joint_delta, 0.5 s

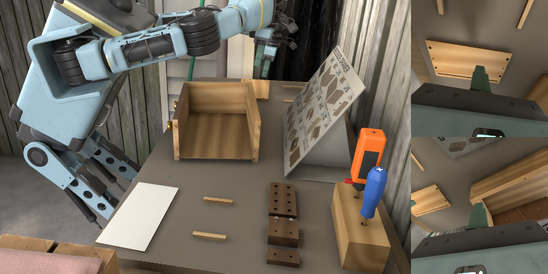R joints 134 0 -84 52 104 -106 -113, 572 5 236, -15 3 -99, -21 -98 0, 0. L joints 124 31 -90 61 94 -100 -161, 626 274 114, -15 3 -99, -19 -98 0, 0. Torso joints 346. Base. Camera 477 -1141 551, -6 88 -46, 100 7 0

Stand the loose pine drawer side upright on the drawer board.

R500500500500500500500501 L500499500500500500500500 B508576530
